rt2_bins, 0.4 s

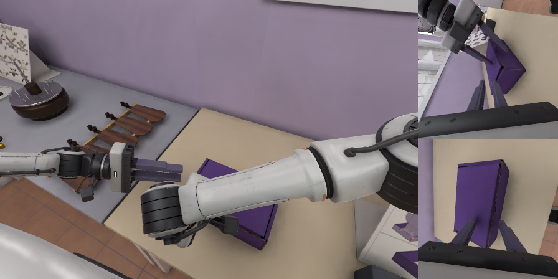R 360 116 79, 48 -5 -87, -87 9 -49, 66. L 400 222 123, 41 -88 -25, -33 11 -94, 20. Base. Camera 145 29 567, 65 25 -71, 36 -93 0

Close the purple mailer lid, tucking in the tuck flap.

0 128 128 119 128 128 128 124 128 128 128 128 128 128 216 128 128 128
